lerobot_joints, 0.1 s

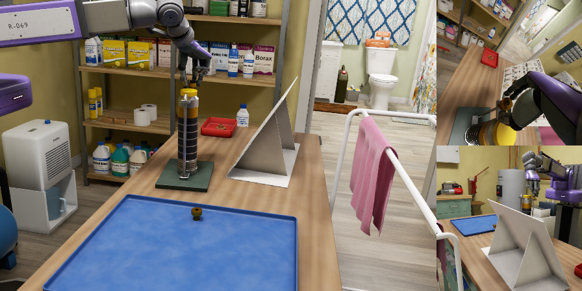R joints -17 98 84 27 -74 -51, 619 265 284, 0 -1 -100, 41 91 -1, 33, tips 16 24 122, 24 71 123, 6 71 123, -9 31 78, -18 32 69. Torso joints 705. Base. Camera 908 -838 503, -17 92 -34, 98 19 5
{"j1.pos": -16.5, "j2.pos": 98.3, "j3.pos": 84.4, "j4.pos": 27.5, "j5.pos": -74.2, "j6.pos": -51.0, "grip.pos": 35, "thumb_x.pos": 15.5, "thumb_y.pos": 23.7, "thumb_z.pos": 122.0, "index_x.pos": 24.0, "index_y.pos": 71.3, "index_z.pos": 123.0, "middle_x.pos": 5.9, "middle_y.pos": 71.3, "middle_z.pos": 122.8, "ring_x.pos": -8.9, "ring_y.pos": 31.4, "ring_z.pos": 77.9, "little_x.pos": -17.8, "little_y.pos": 31.8, "little_z.pos": 69.3, "t1.pos": 705.2, "forward.pos": 0.0, "left.pos": 0.0, "turn_left.pos": 0.0}

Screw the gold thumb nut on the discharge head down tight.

{"j1.pos": -14.9, "j2.pos": 97.9, "j3.pos": 114.7, "j4.pos": 34.0, "j5.pos": -83.2, "j6.pos": -67.3, "grip.pos": 35, "thumb_x.pos": 15.9, "thumb_y.pos": 23.3, "thumb_z.pos": 121.9, "index_x.pos": 24.0, "index_y.pos": 70.6, "index_z.pos": 123.0, "middle_x.pos": 5.9, "middle_y.pos": 70.6, "middle_z.pos": 122.8, "ring_x.pos": -9.0, "ring_y.pos": 31.6, "ring_z.pos": 77.7, "little_x.pos": -17.6, "little_y.pos": 32.1, "little_z.pos": 70.6, "t1.pos": 705.2, "forward.pos": 0.0, "left.pos": 0.0, "turn_left.pos": 0.0}
